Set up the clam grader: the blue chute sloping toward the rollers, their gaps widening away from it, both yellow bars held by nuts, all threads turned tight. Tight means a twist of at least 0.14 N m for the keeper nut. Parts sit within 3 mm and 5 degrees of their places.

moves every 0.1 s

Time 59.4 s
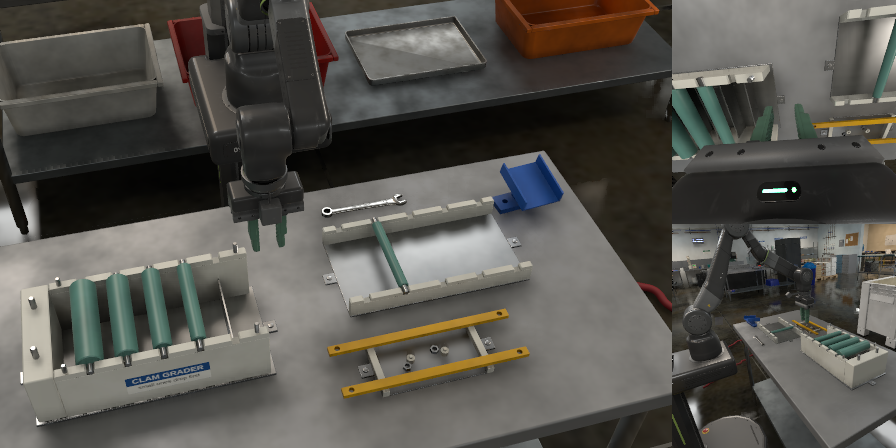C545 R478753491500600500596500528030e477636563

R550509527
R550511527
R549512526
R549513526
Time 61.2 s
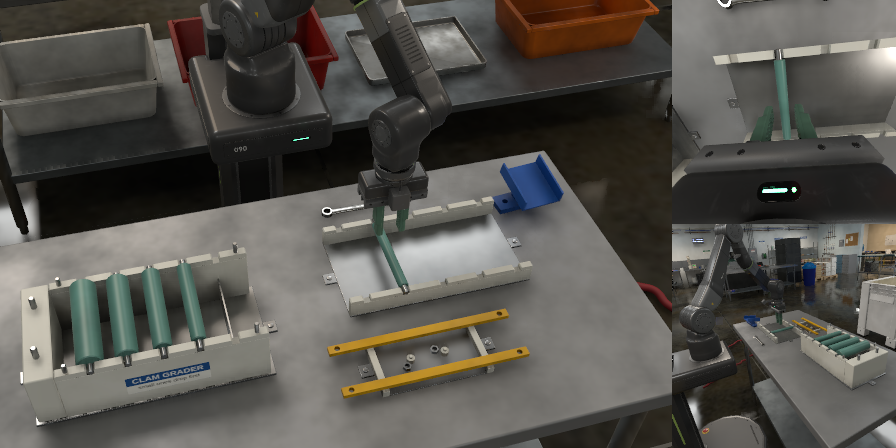C545 R527770517500600500596500528030e503639571

hold
R499499501
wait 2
R499511501
R499524501
R499529501501500500500
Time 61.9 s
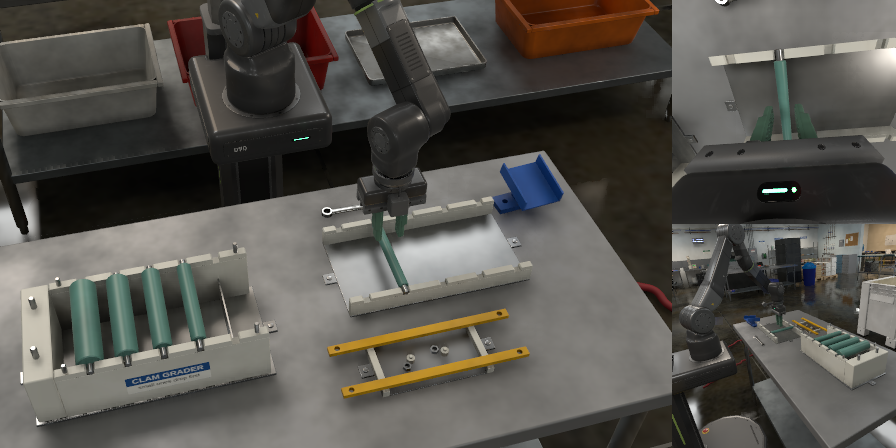C545 R527775517500600500596500528030e505642568

R499527501
R499520501
R499513501
R499506501
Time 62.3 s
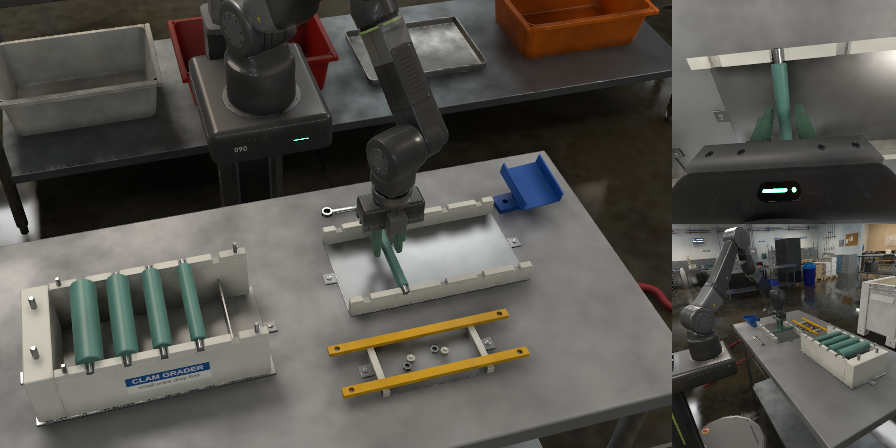C545 R527784517500600501596499528030e509647563

hold
hold
hold
R499499500500500500470
hold
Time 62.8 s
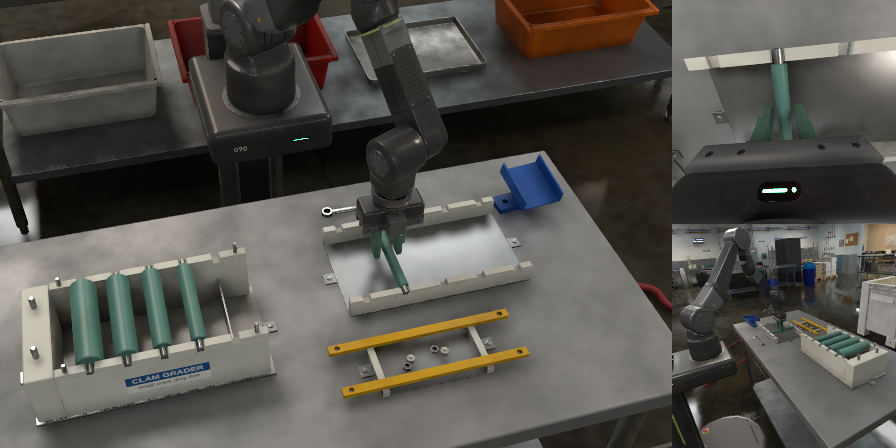C545 R527785517500600501596499528030e509648563

hold
hold
hold
hold
R499495501
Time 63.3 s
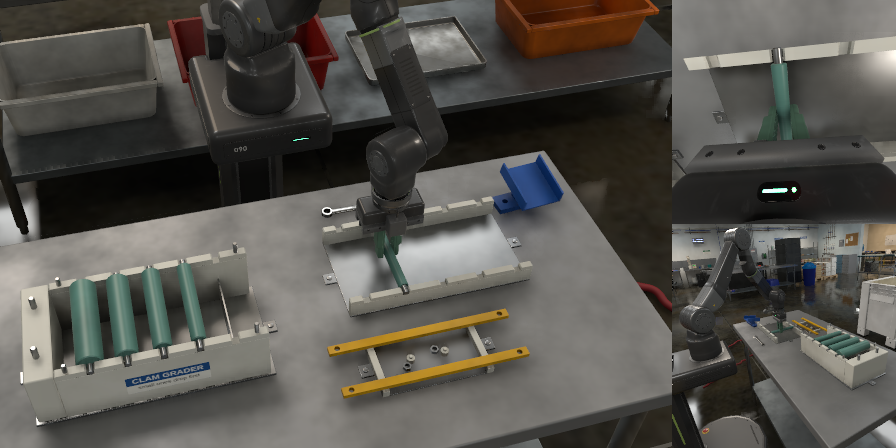C545 R527785517500600501596499528017e509648563

R498487500
R493477498
R487469494
R477468488
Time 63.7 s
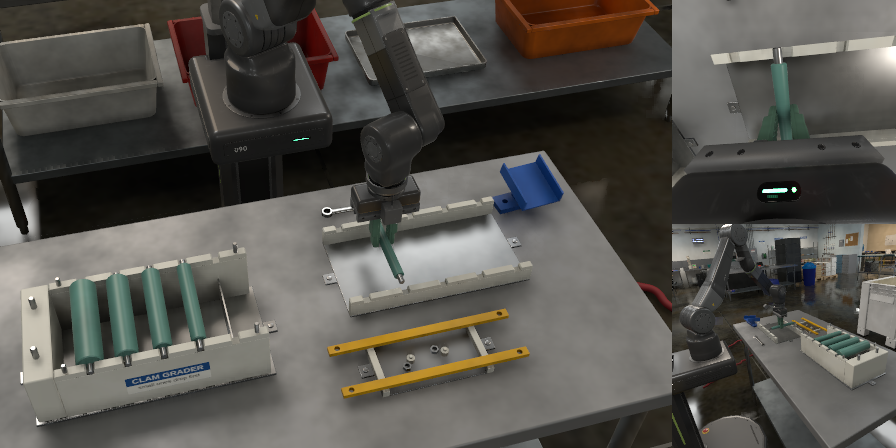C545 R523775515500600501596499528017e505643566

R466472481
R459476477
R457477476
R456478477
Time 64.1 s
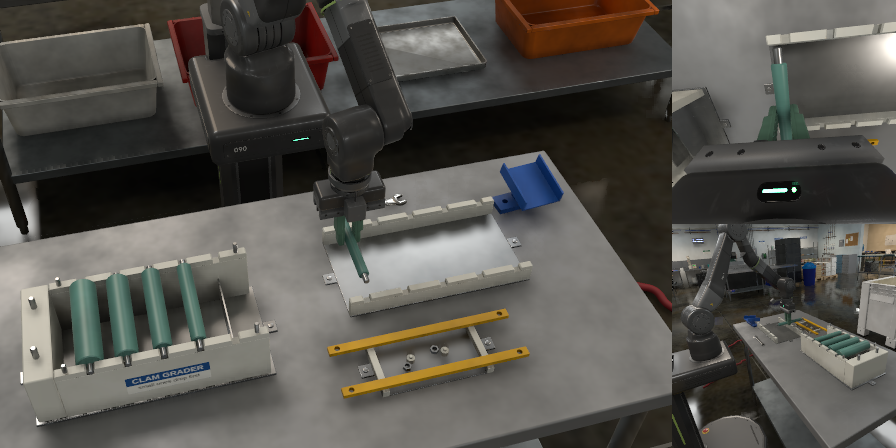C545 R508766506501600501596499528017e493638566

R456478476
R456479476
R456479476
R456481476
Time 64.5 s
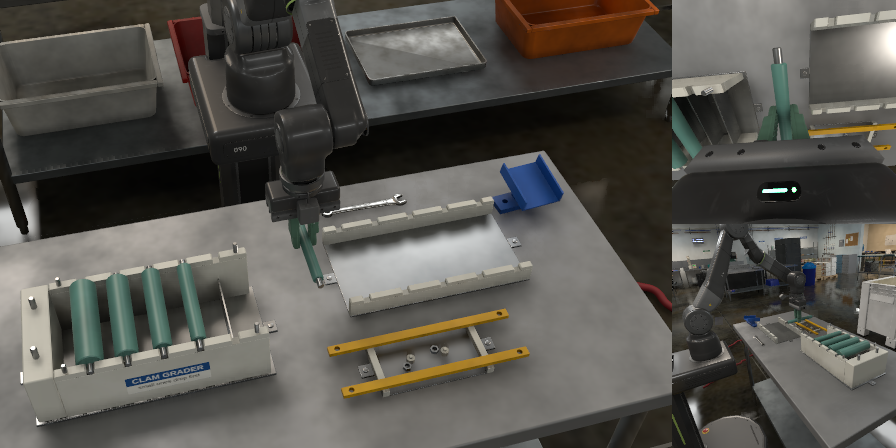C545 R487756494501600501596499528017e482637564

R456484476
R455489475
R454494475
R456500476
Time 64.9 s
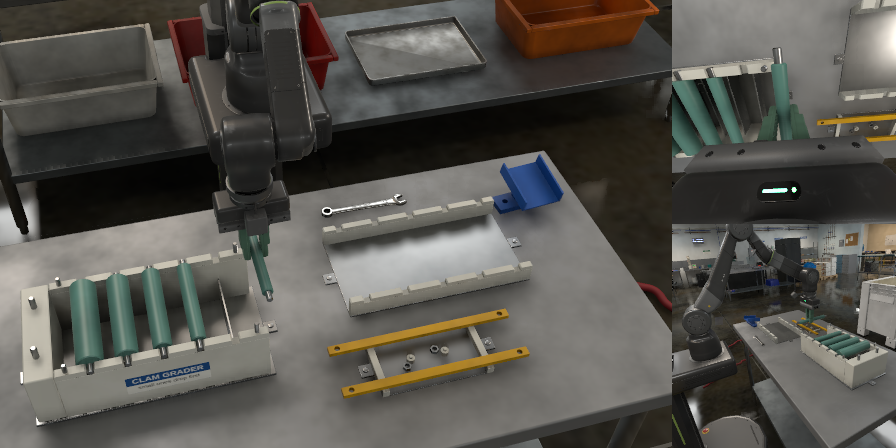C545 R468753483501600501596499528017e474639558

R462505480499500501500
R472512485
R483519491
R492521496
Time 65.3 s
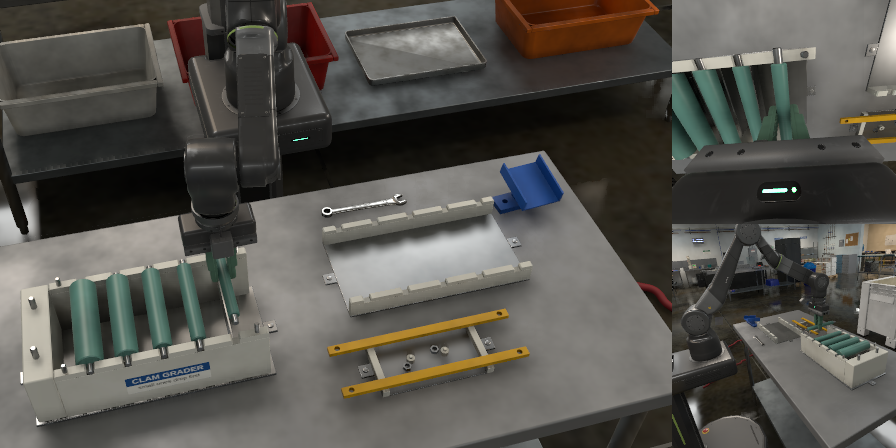C545 R458759477500600501596500528017e468644551

R497517499
R499509501
R500503501
hold
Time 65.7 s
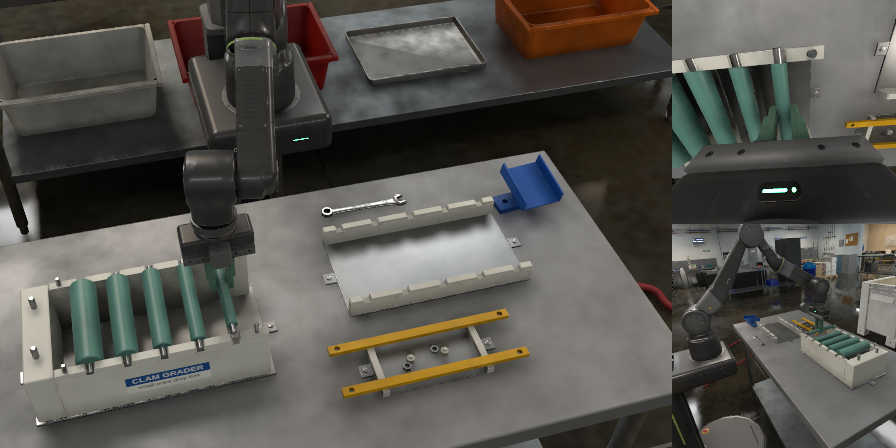C545 R457763477500600501596500528017e468646548

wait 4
R501498502
hold
R501499501
hold
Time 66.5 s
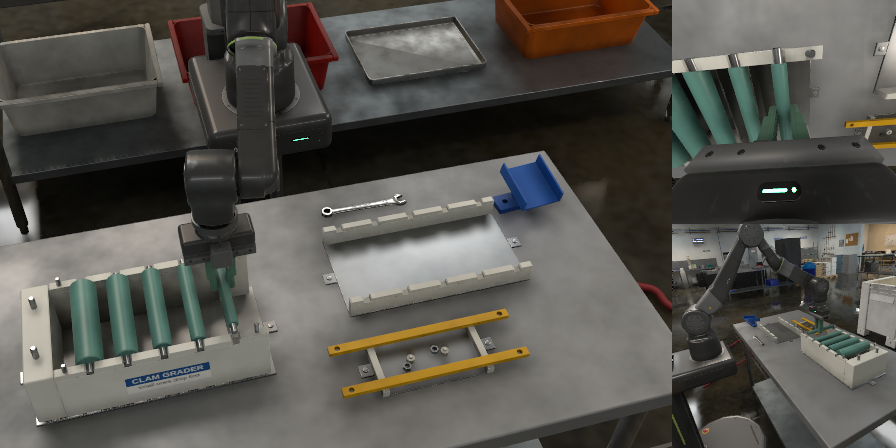C545 R457763477500600501596500528017e468646548

hold
R501500501
R501502501
R501505501
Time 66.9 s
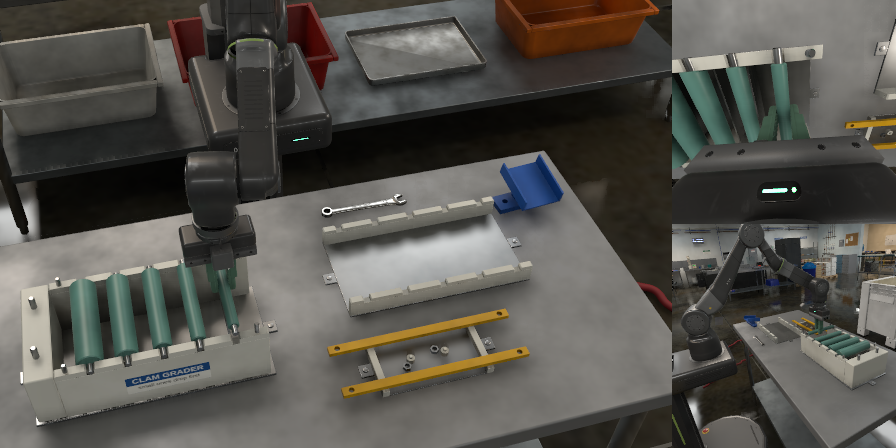C545 R458764477500600501596500528017e468647547

R500508501
R500509501
R500509501
R500505501
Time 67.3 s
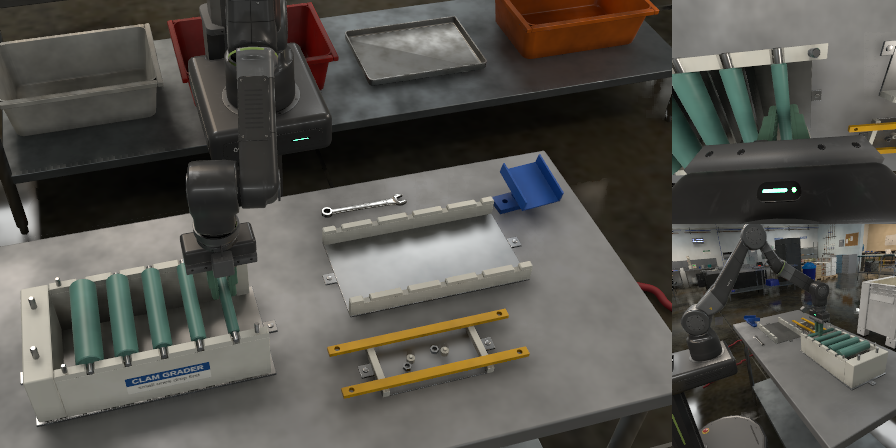C545 R458768476500600501596500528017e469648545

hold
hold
R500500501500500499537
hold
hold
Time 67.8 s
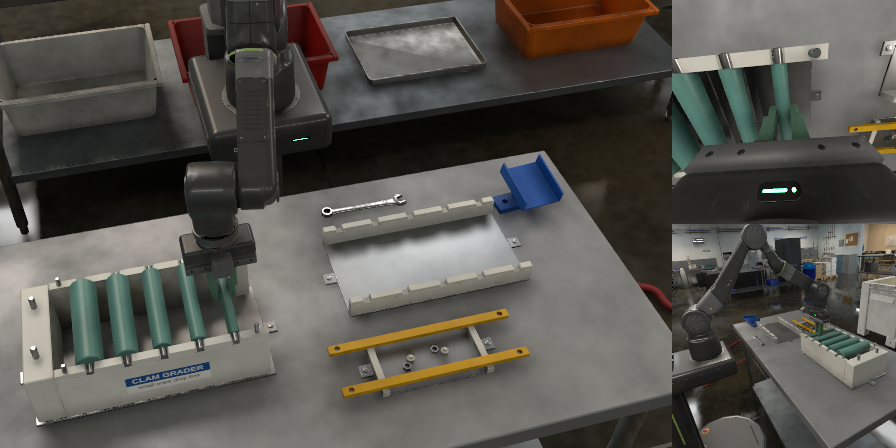C545 R458768476501600501596499528017e468649545

hold
hold
hold
hold
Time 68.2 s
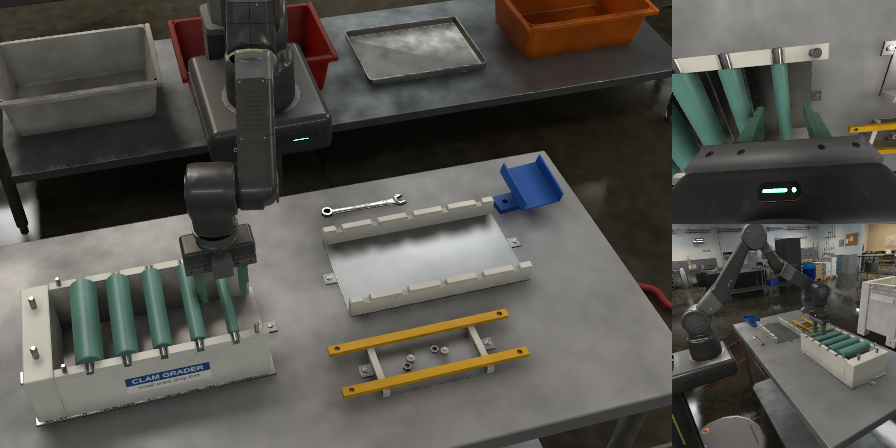C545 R458769476501600501596499528054e468649545

hold
R501494501
R501486501
R502476502
R504468504
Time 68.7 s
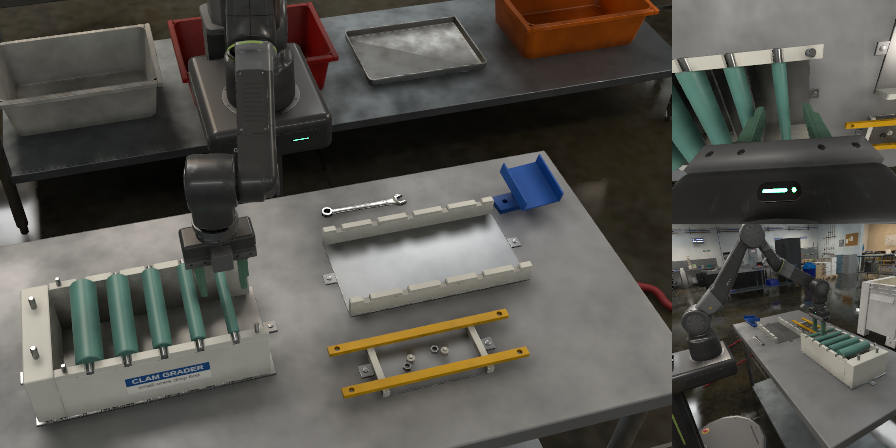C545 R458763477501600501596499528054e468646548

R512467508
R522475514500499501500
R534485521
R543493526500499500500
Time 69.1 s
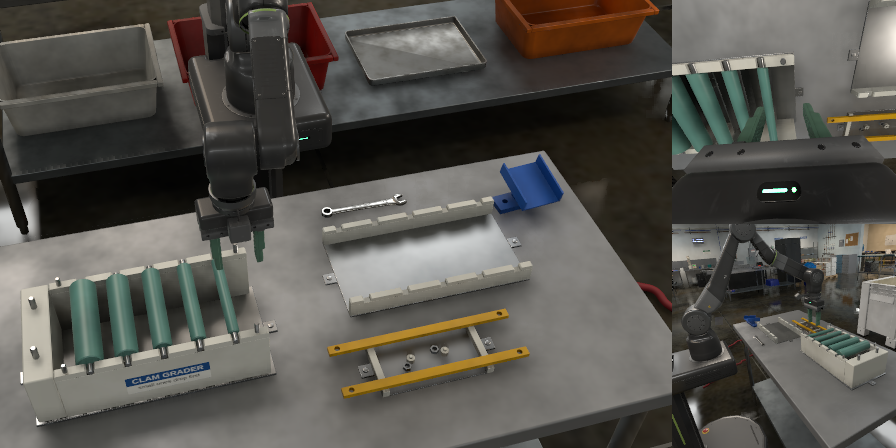C545 R467753482500600501596500529054e472640557

R547498528
R548499529
R548500530500499499500
R548499530
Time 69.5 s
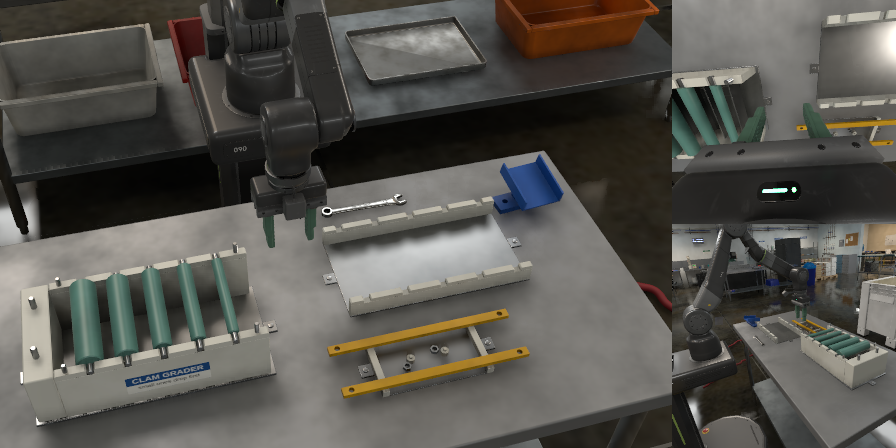C545 R484752492500600500596500529054e480635566

R547500529
R548500529500499500500
R548500529
R548499529
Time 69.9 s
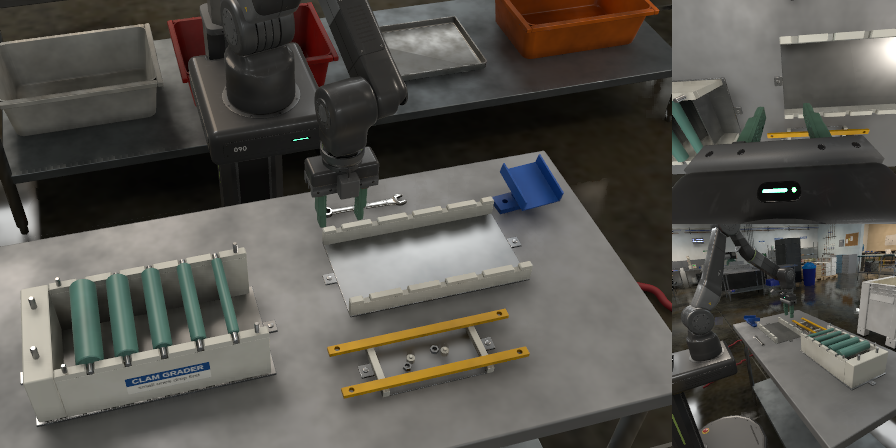C545 R507752506500600500595500531054e489633573

R547499530501499499500
R547500530
R547500529500499499500
R547500529500499500500
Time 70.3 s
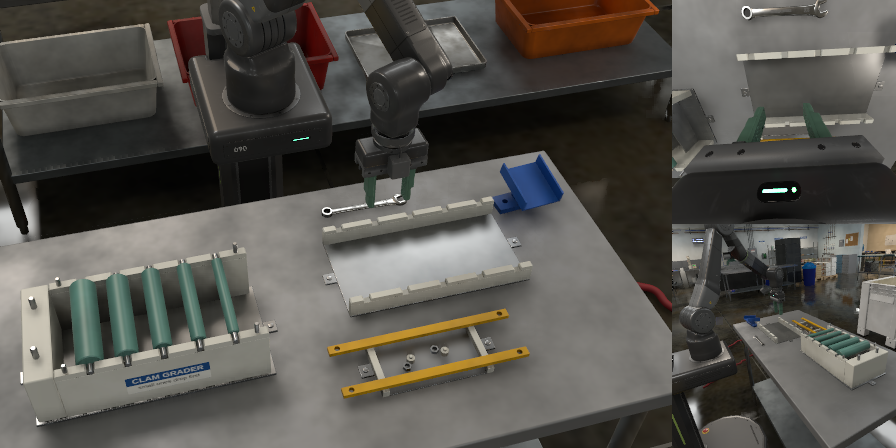C545 R528753519500600500595500532054e496632580

R547499529
R547500529500499499500
R547500529
R547500529500499499500
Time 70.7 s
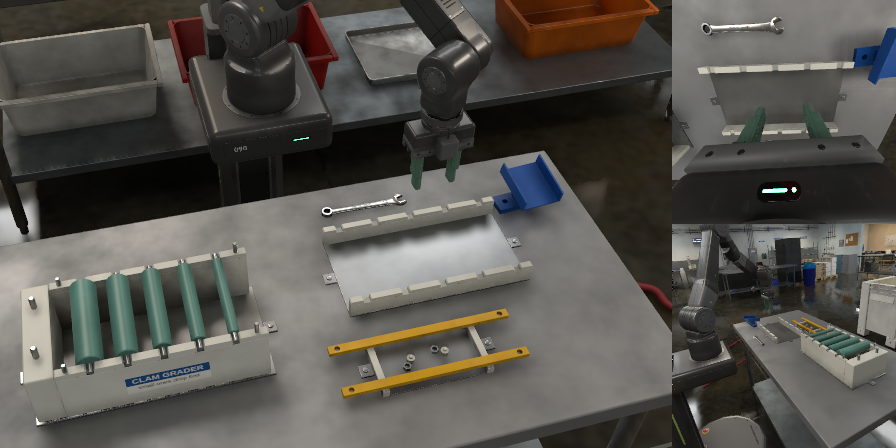C545 R548753531500600500594500533054e505633586

R547499529
R547499529501499499500
R547499528501499499500
R547500528500499500500
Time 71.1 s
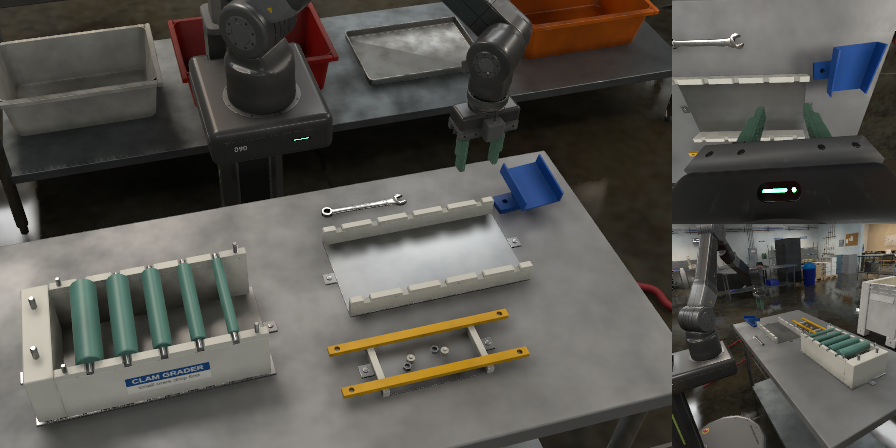C545 R569753544500600500594500534054e514636591

R547500529500499500500
R546500529500499499500
R543502527500499499500
R539505524
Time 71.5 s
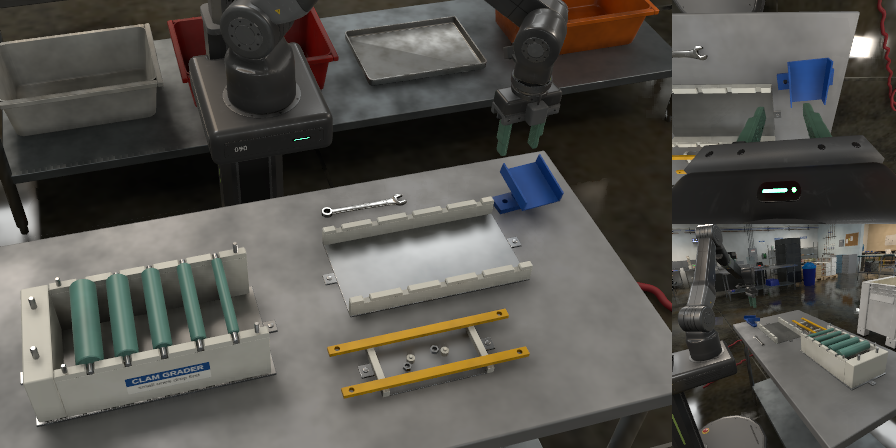C545 R586753554500600500593500535054e525641597

R531509519500499499500
R519511512
R509509506
R502504502
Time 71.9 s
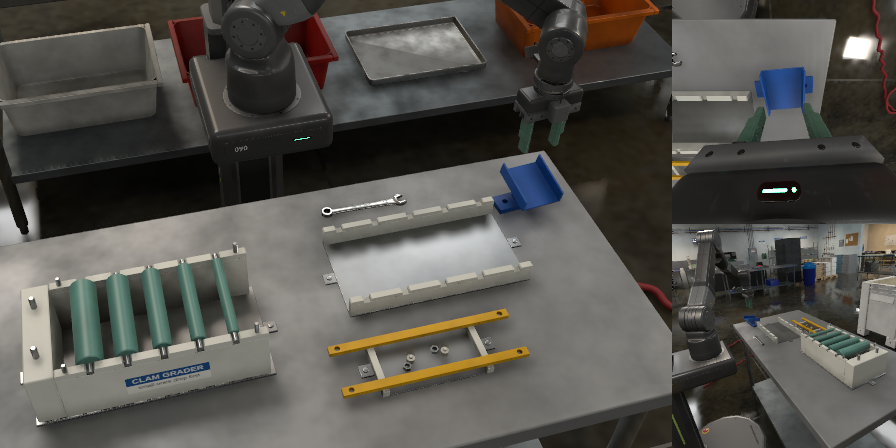C545 R598758562500600500593500536054e531646599

hold
R499499501
hold
hold
hold
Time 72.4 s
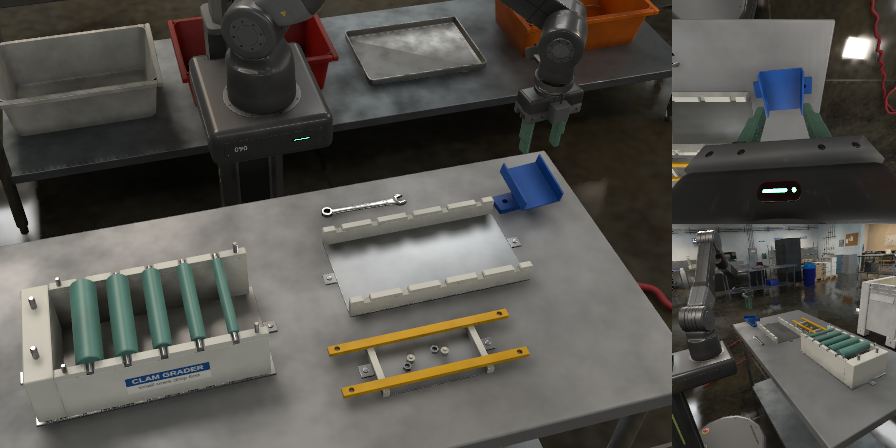C545 R598758562501600500593499536054e531646599

R497499499
hold
hold
hold
R499508501500500500540
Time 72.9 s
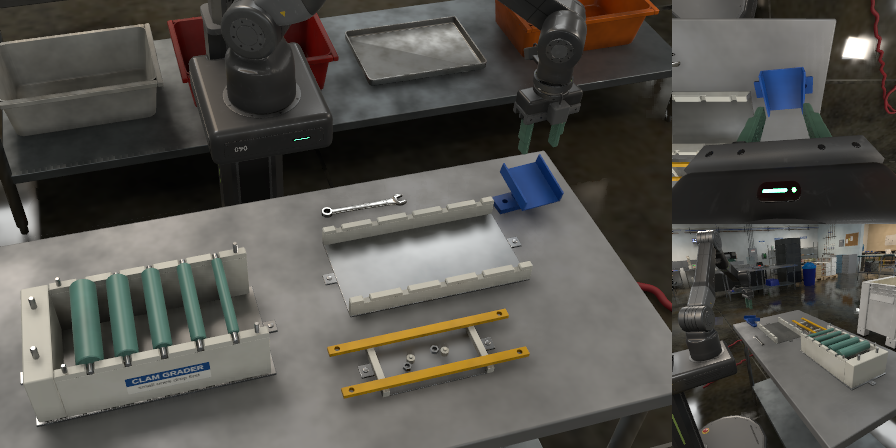C545 R598758562501600500593499536054e531646599

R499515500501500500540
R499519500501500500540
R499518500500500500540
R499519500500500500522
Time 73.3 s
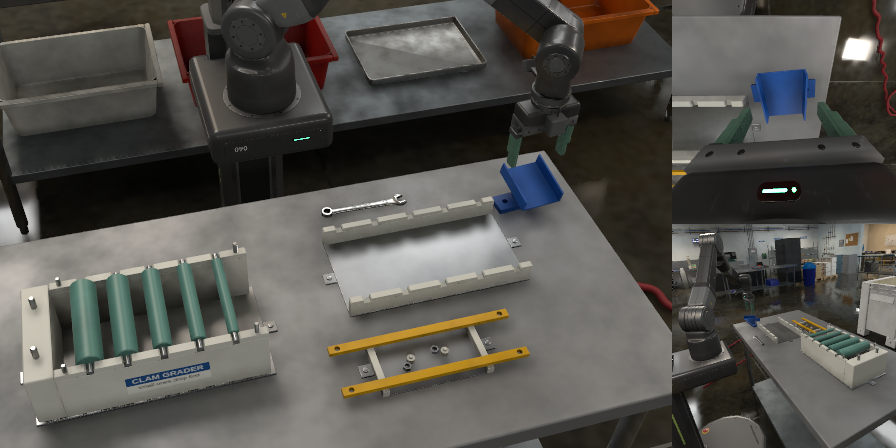C545 R598766561500600501593499536103e535649597

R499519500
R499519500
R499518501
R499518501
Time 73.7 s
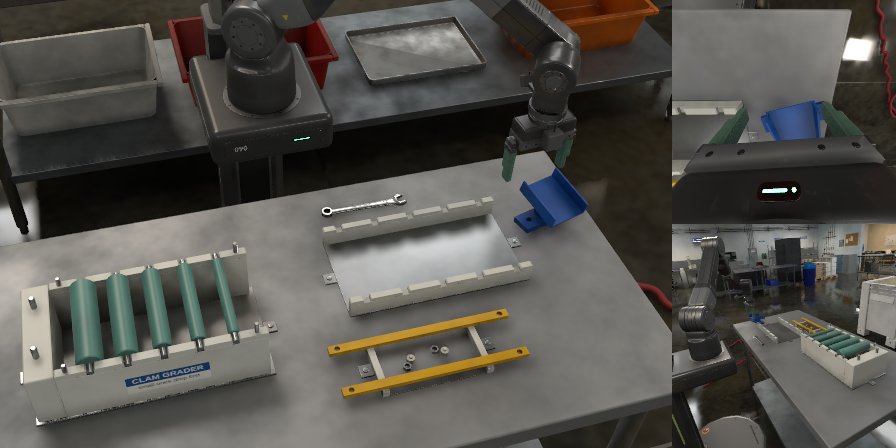C545 R598774561500600501593499536106e538653596

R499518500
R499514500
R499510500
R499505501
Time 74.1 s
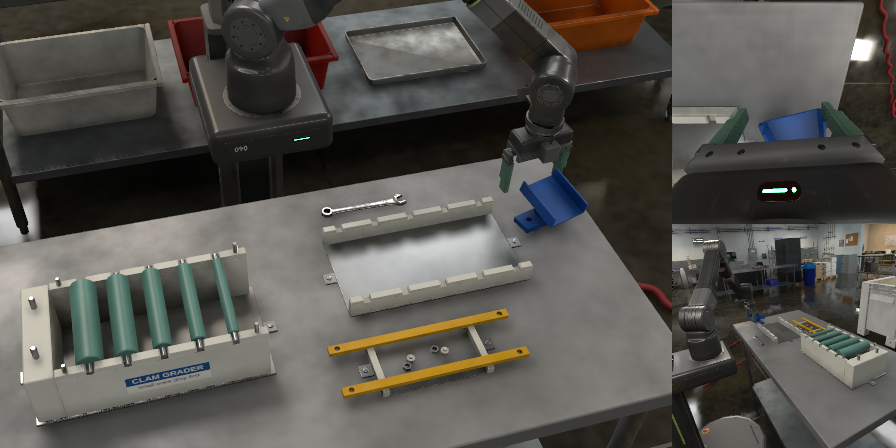C545 R598781561500600501593499536106e541657595

hold
hold
hold
R499493500
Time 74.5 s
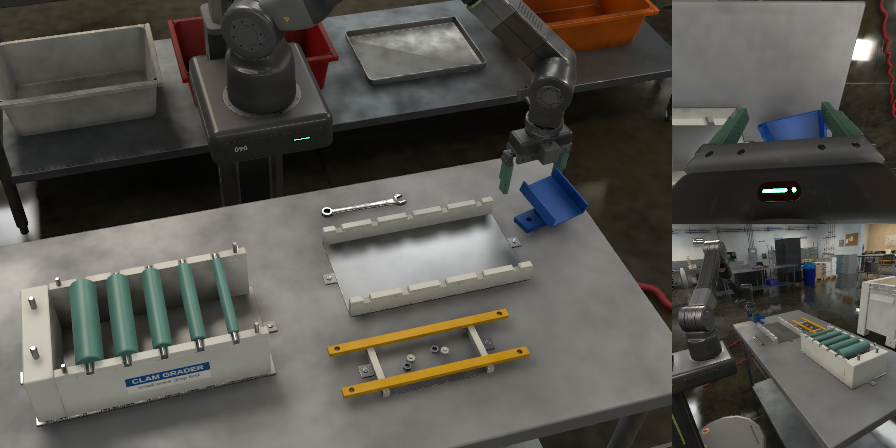C545 R598781562500600501593499536106e542657595

R499485500
R500475499500499500500
R501469497500498500500
R506466492500496500500
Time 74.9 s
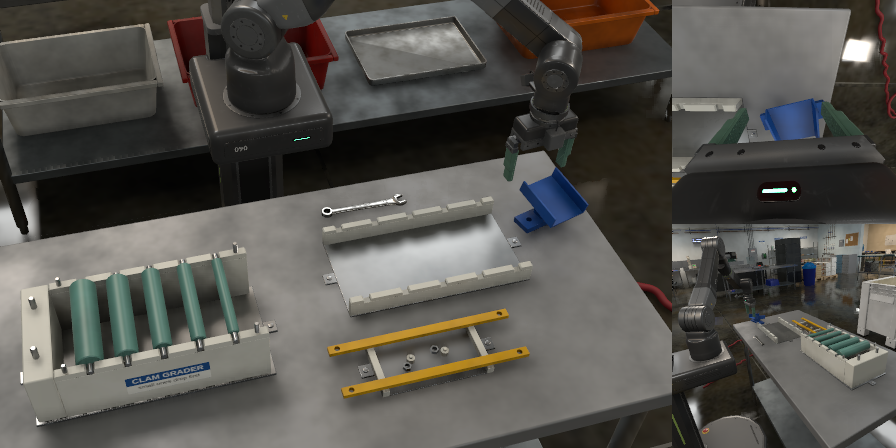C545 R599770560501600501592499538106e538653596

R510467486499494500500
R514473482499491500500
R515480482500491500500
R512487485500492500500
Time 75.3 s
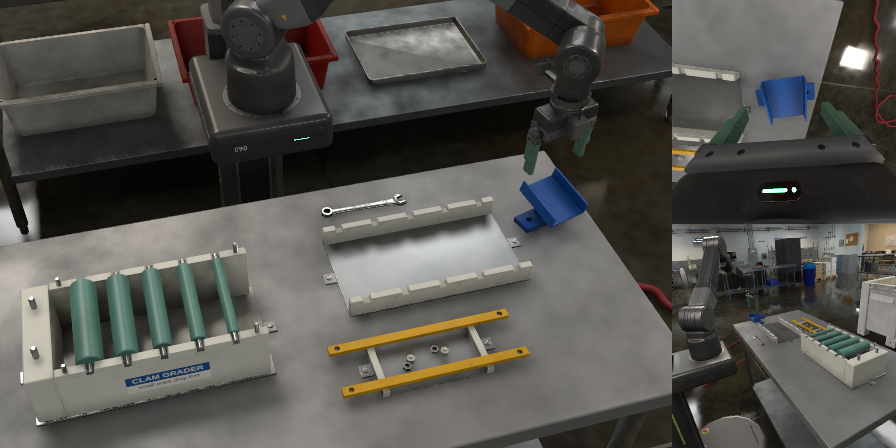C545 R605761554500600500588500548106e537652594

R508491489500494500500
R503495494
hold
R499499501
hold
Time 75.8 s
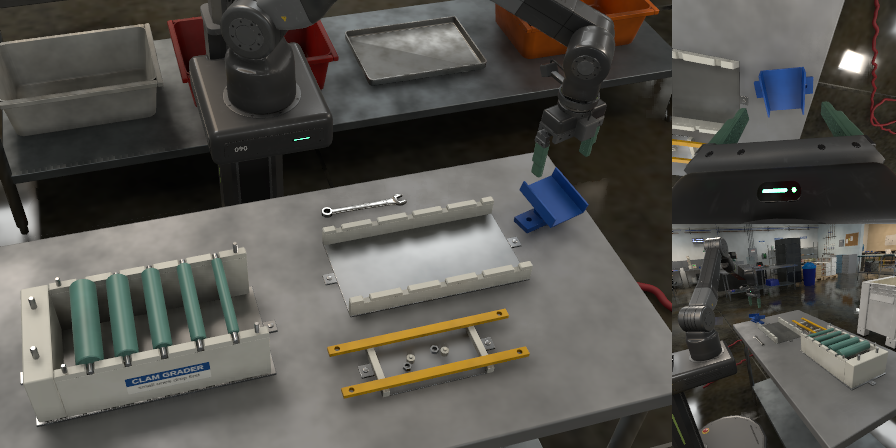C545 R607758551500600500585500553106e538654592

hold
hold
R499512501
R499524501
R500533501
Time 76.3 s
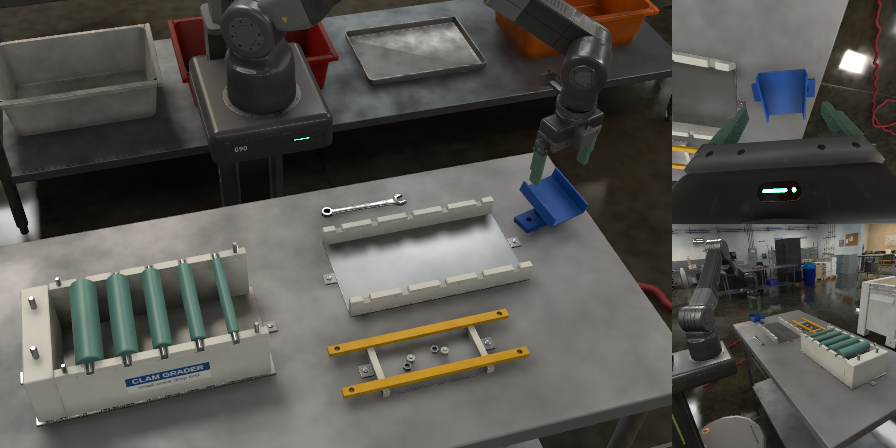C545 R607765551500600501585500553106e540656592

R500533500
R499532500
R498527501
R498520501
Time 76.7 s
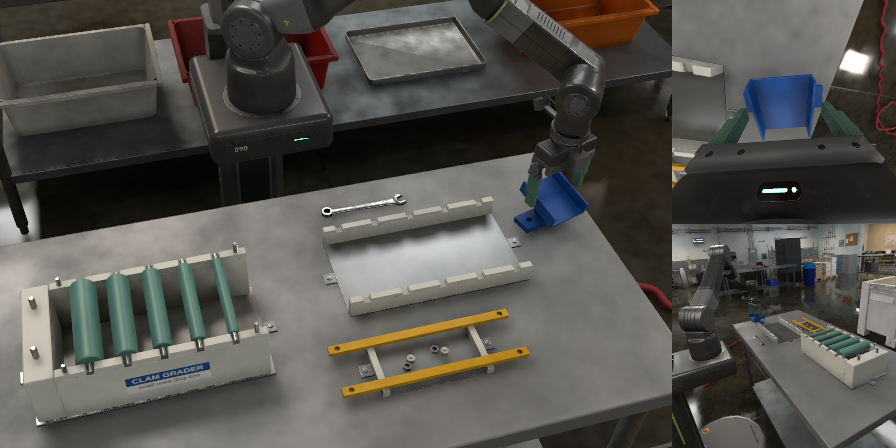C545 R607777551500600501585500553106e545663590

R499513501
hold
R499501501
hold
hold
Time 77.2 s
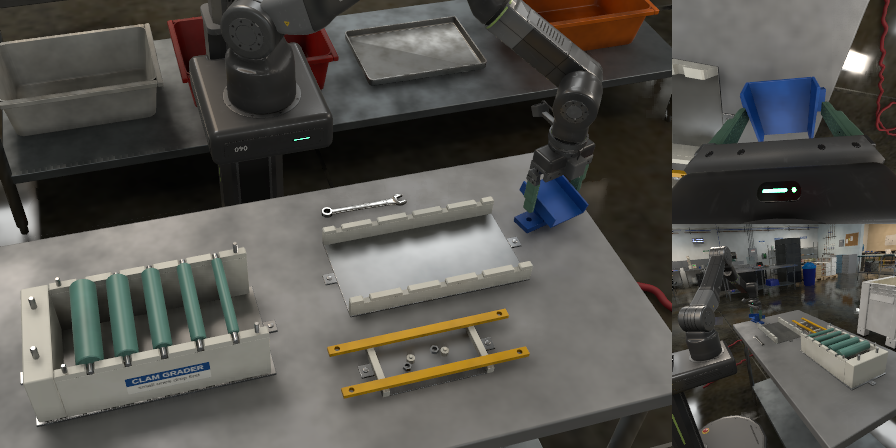C545 R607781551500600500585500553106e546664590

R499499500500500500460
R499499500500500500460
R499499500500500500460
hold
R499499501500500500460
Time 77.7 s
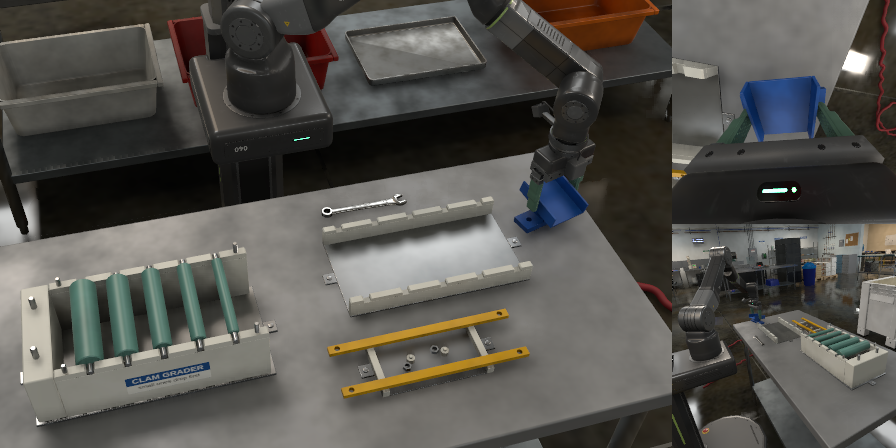C545 R607781551500600501585500553084e546665589

R499499501500500500460
R499497501500500500490
R498490501500500500490
R498481500500500499490
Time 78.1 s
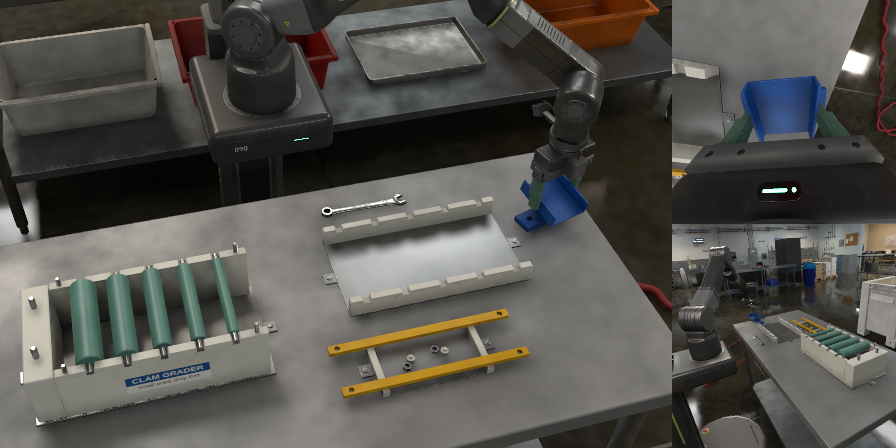C545 R607780551500600501585500553084e546664590

R496469499
R493462498500499500500
R484464494499497500500
R472472489499496500500
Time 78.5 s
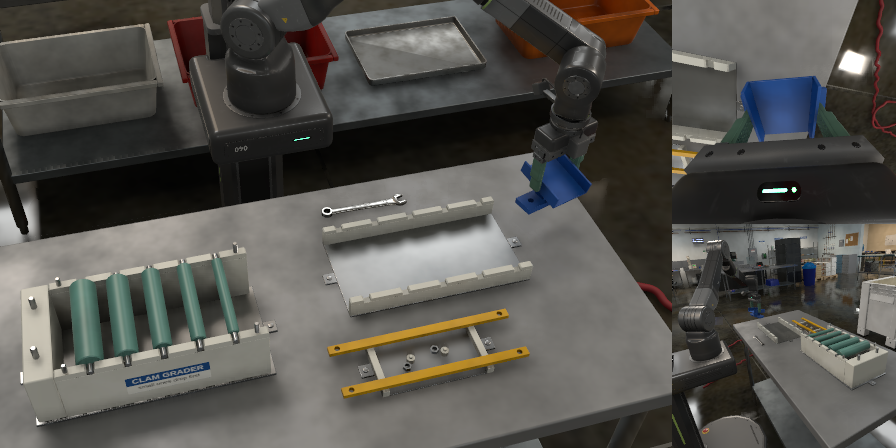C545 R604766549500600500584500554084e539656591

R458479483500494500500
R448484478500492500500
R443488476500490500500
R442489476500490501500
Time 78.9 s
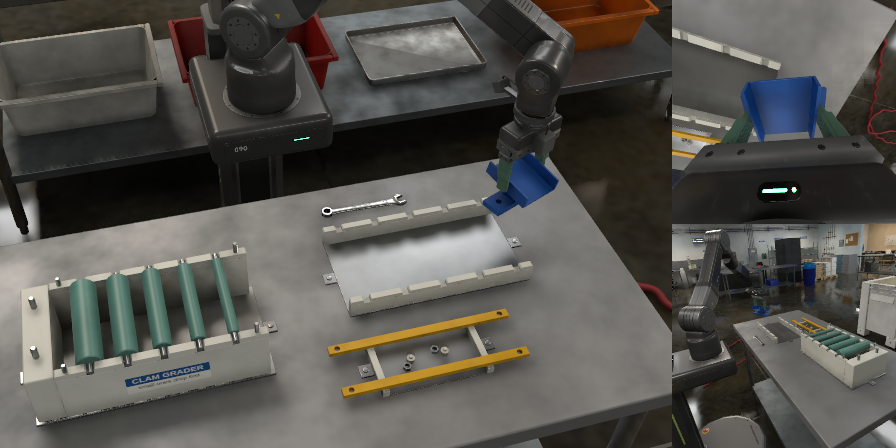C545 R587760542501600500579499562084e526645587

R443488476500491501500
R442488476500491501500
R442488476500490500500
R442489476499490500500
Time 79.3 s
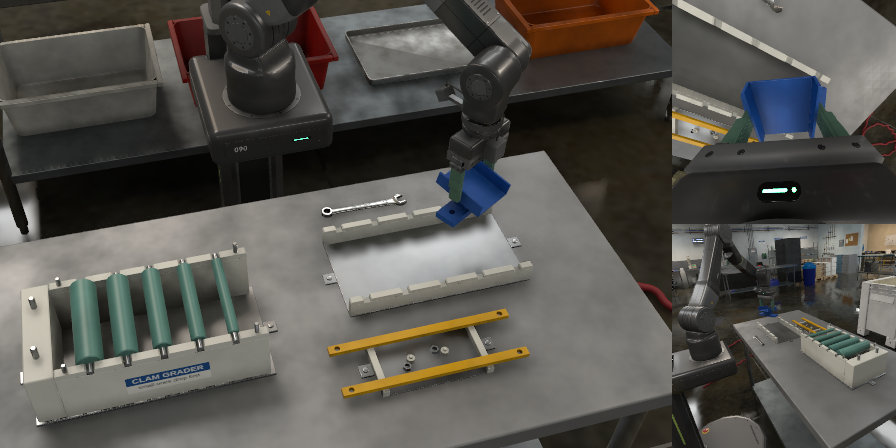C545 R560755530501600501567499574084e512638583

R443489476499491500500
R443488476500491501500
R442488475500490501500
R442488476500490500500
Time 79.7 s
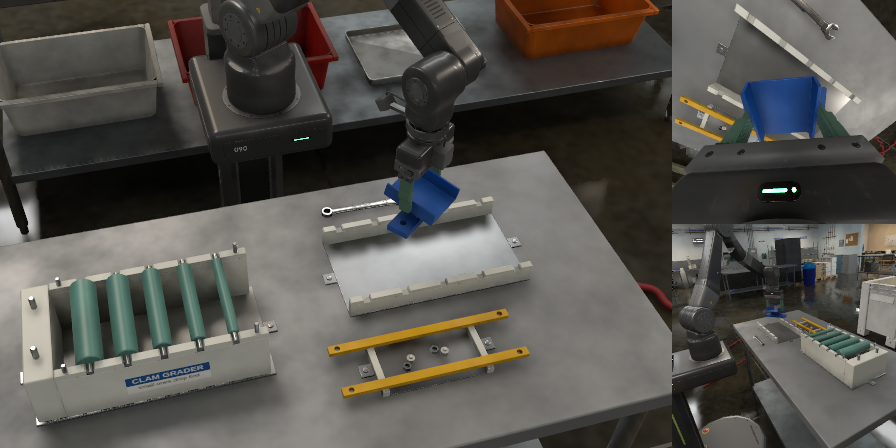C545 R536751519500600500556499583084e500633580

R442489476500491500500
R442488476499491501500
R442489475499490501500
R443488476499490500500
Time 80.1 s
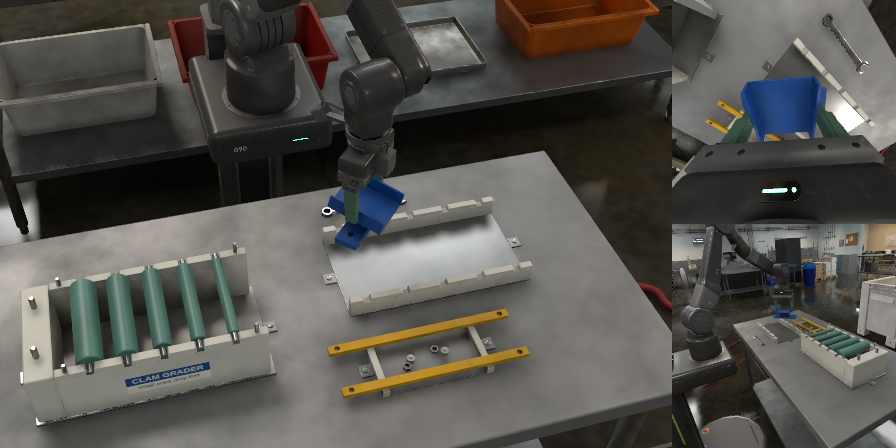C545 R512746508500600500544500590084e488631577

R443489476500491500500
R442489476500491501500
R442492475500490501500
R443494475499490501500
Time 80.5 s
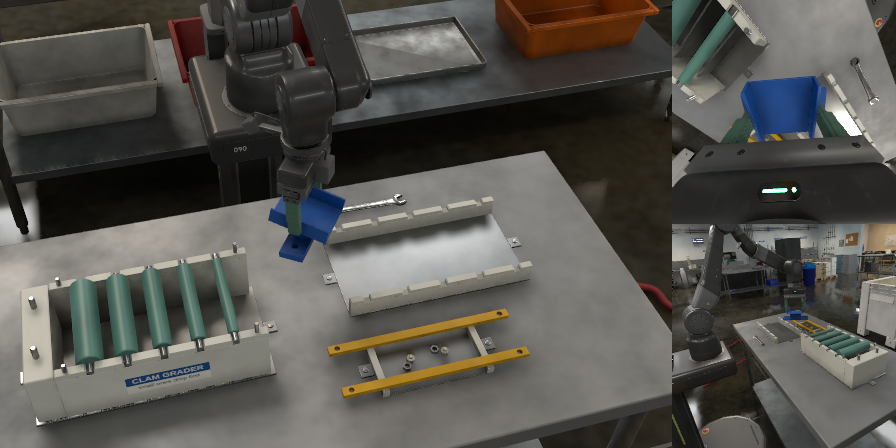C545 R487743497501600501530499595084e479631572

R443496475499491500500
R442497476500491500500
R442499475500490501500
R442500475499490501500
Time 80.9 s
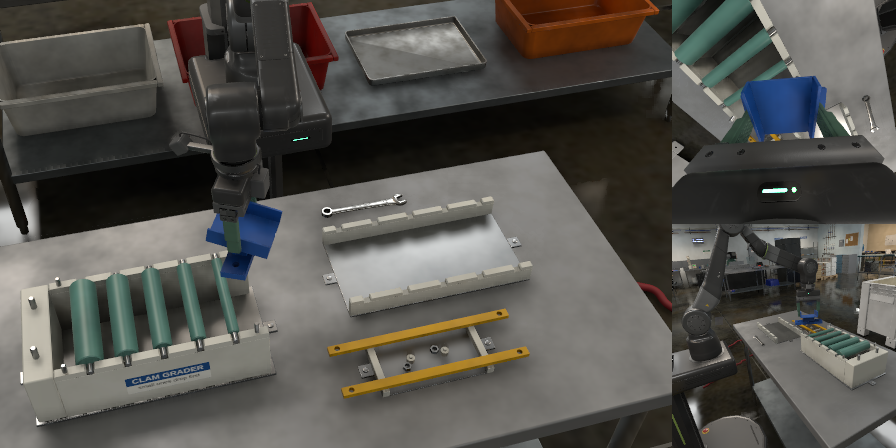C545 R466742488501600501518499598084e469634564

R443500476499490500500
R443499476500491500500
R443499476500491501500
R443499476499490501500
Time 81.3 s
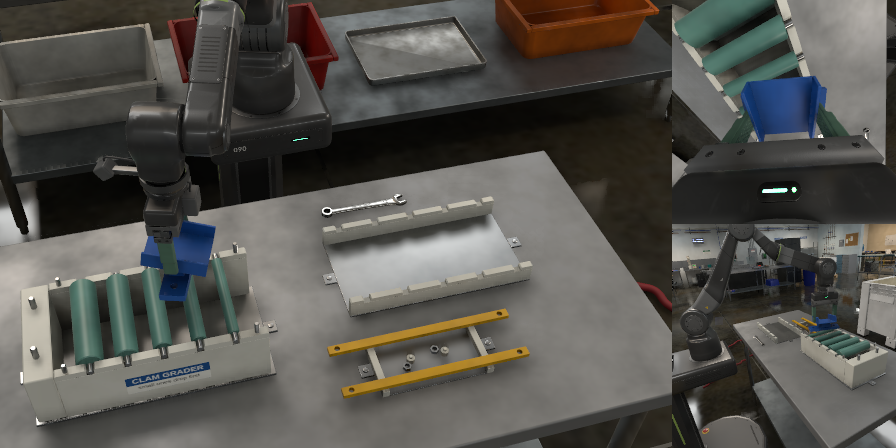C545 R438742475500600501502499600084e459641554

R443499476499490500500
R443499476499491500500
R443499476500491501500
R444499477500490501500
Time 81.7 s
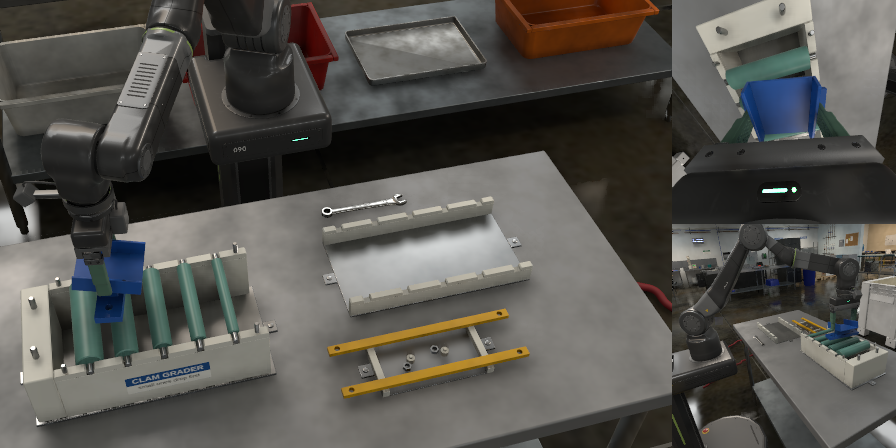C545 R414742464500600501488500599084e447651544

R447500478499491500500
R451501480499492500500
R461504484499493501500
R472507488499495501500
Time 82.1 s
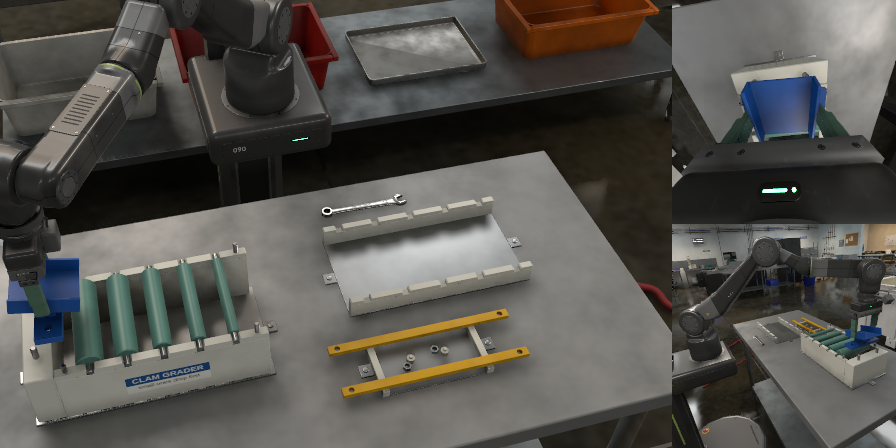C545 R393744455500600500475500597084e436665535

R482507493500497500500
R489507496500498500500
R495504499
hold
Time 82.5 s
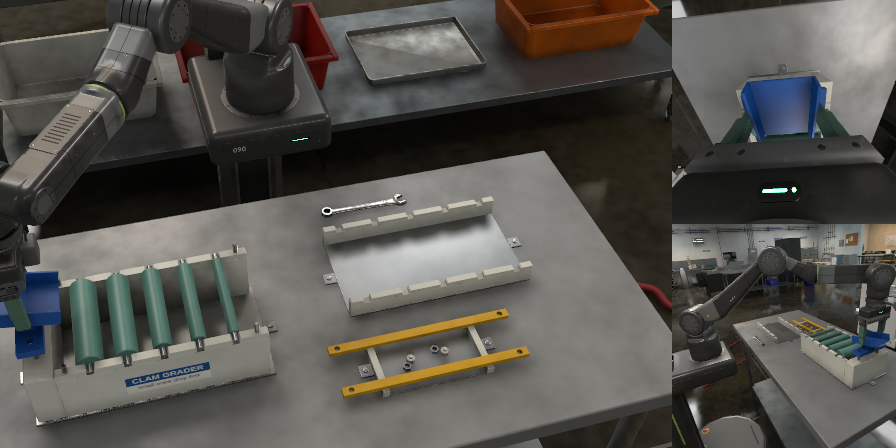C545 R387747452500600500472500596084e432672532

hold
hold
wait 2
R502499502
R503498502
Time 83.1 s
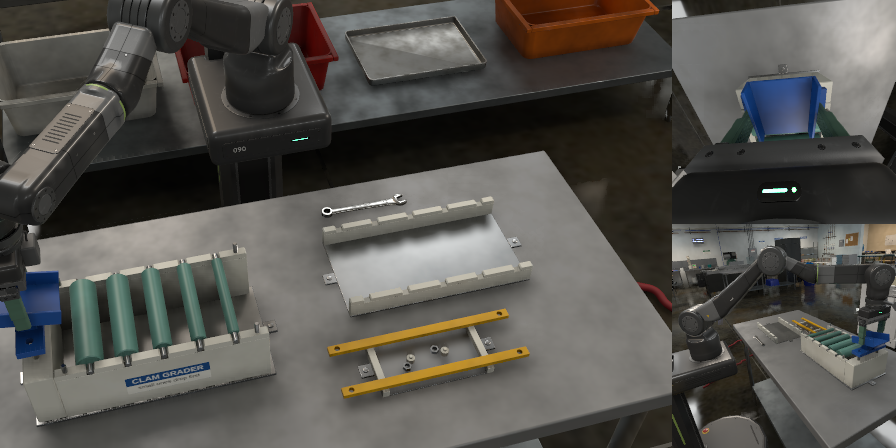C545 R387747452500600500472500596084e432672532

hold
hold
hold
R501500502
R501502502500500501500
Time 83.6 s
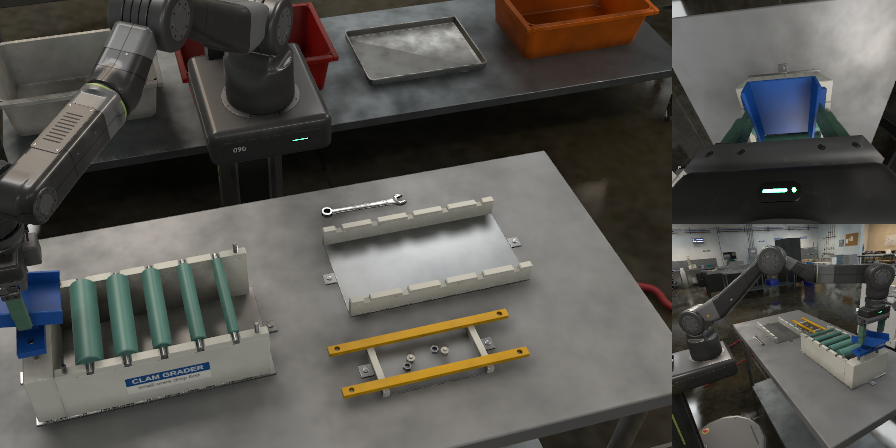C545 R388747452500600500472500596084e432671532

R501504501
R501505501
R500506502
R501507502
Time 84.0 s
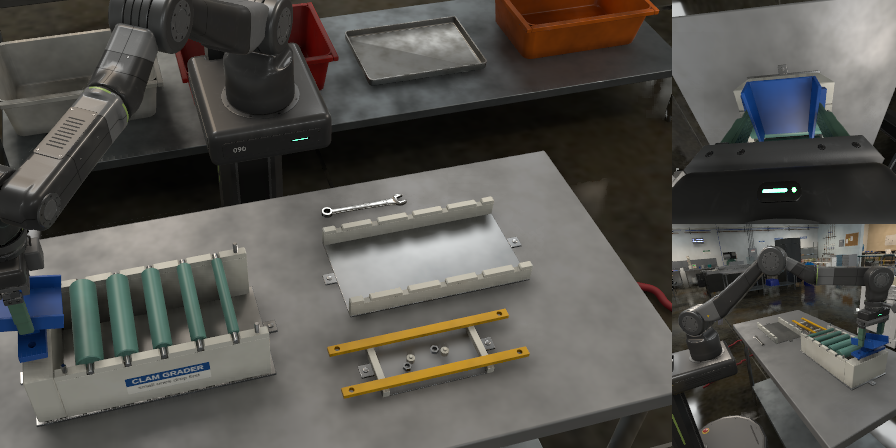C545 R388750452499600500472499596084e433672532

R501506501
R501506501
R501506501
R501506502
